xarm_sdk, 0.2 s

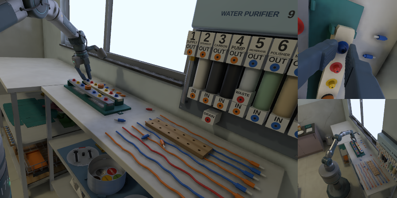R 504 616 914, 30 9 -95, 91 27 31, 19. Base. Camera 292 -493 1197, 50 80 -33, 87 -48 15
arm.set_servo_cartesian([504.3, 616.2, 913.9, 161.7, 0.1, 106.4])
arm.set_gripper_position(177)
base.move(0.0, 0.0, 0.0)

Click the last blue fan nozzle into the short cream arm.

arm.set_servo_cartesian([504.7, 615.8, 904.5, 161.6, 0.1, 106.4])
